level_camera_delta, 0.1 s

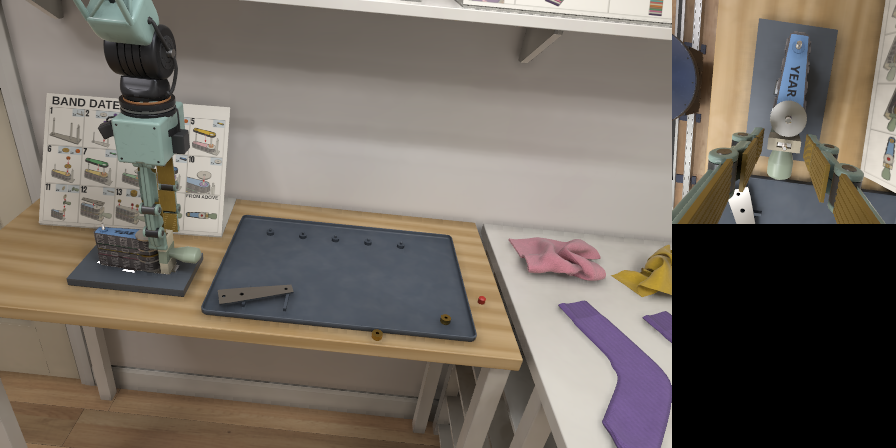R -296 531 820, 0 100 0, 7 0 100, 55. Base. Camera 644, 4 52 86, 100 -8 0

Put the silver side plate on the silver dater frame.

R500498501500500500500
